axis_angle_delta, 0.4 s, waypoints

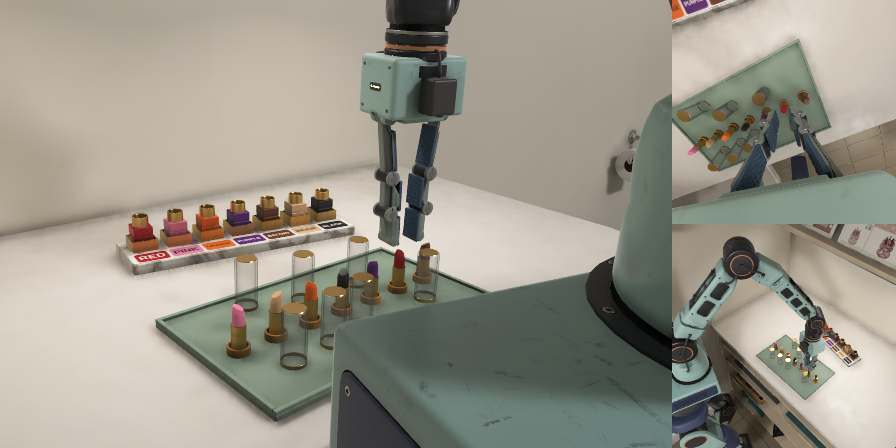R 483 -115 89, 0 0 -100, 10 -99 0, 22. Camera -92 263 328, 84 -43 -34, -44 -90 4

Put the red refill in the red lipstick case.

position: 0.0 0.0 -4.7; rotation: 0.33 0.93 -0.17 0.1
